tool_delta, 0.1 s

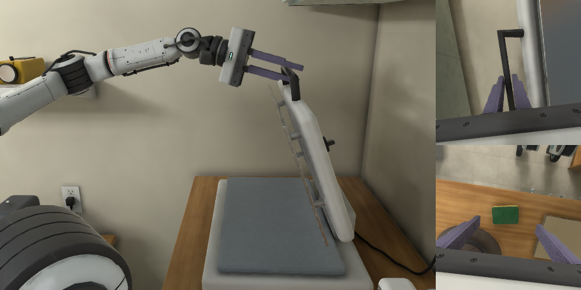R -83 374 142, 0 100 0, 6 0 100, 128. L 175 112 830, 93 26 -25, -27 96 2, 18. Camera 535, -1 32 95, 100 2 0

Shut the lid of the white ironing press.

R500500500 L499500504501499500482
